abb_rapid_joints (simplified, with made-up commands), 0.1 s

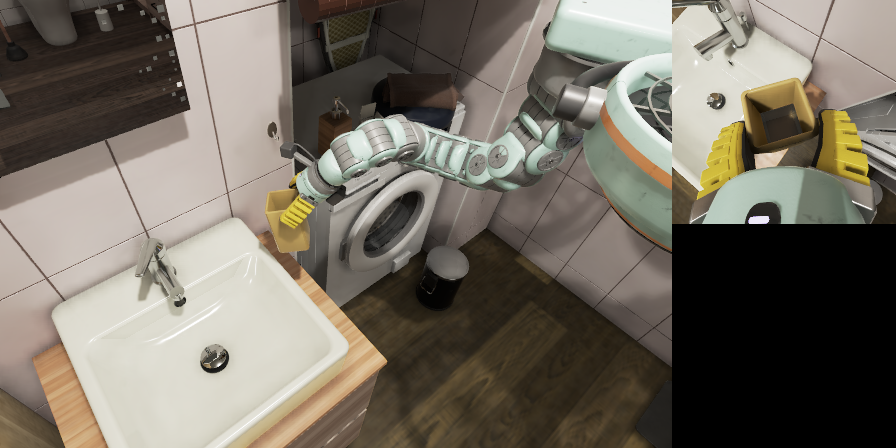R joints -39 9 31 30 48 -34 40, 651 187 181, 58 15 -80, 31 -95 5, 65. Torso joints 679. Camera 332 711 815, 25 -61 -75, -90 -44 5
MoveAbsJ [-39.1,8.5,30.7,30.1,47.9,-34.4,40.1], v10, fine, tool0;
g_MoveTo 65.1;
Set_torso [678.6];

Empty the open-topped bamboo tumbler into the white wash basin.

MoveAbsJ [-56.4,9.7,29.6,26.4,35.0,-34.8,42.4], v800, fine, tool0;
g_MoveTo 56.9;
